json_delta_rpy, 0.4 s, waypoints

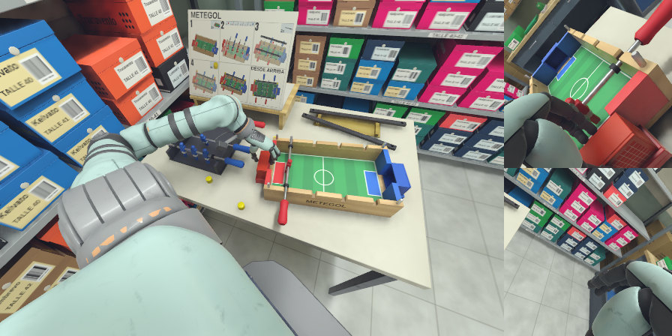R 502 -214 327, 0 0 -100, 100 0 0, 81, tips 13 -10 103, 18 89 104, 3 90 105. L 363 346 76, 2 1 -100, -59 81 -1, 37, tips 13 -14 105, 18 -64 106, 3 -64 106. Base. Head 48 49. Camera 102 59 552, 36 49 -80, 74 -67 -8

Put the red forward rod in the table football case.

{"right": {"position": {"x": 0.0, "y": 0.1, "z": 0.0}, "rotation": {"roll": 0.1, "pitch": 0.0, "yaw": 0.0}}, "left": {"position": {"x": 0.3, "y": -0.1, "z": 8.4}, "grip": 0.57, "thumb": {"thumb_x": 0.0, "thumb_y": 4.0, "thumb_z": 0.0}, "index": {"index_x": 0.0, "index_y": -5.0, "index_z": 0.0}, "middle": {"middle_x": 0.0, "middle_y": -5.0, "middle_z": 0.0}}}
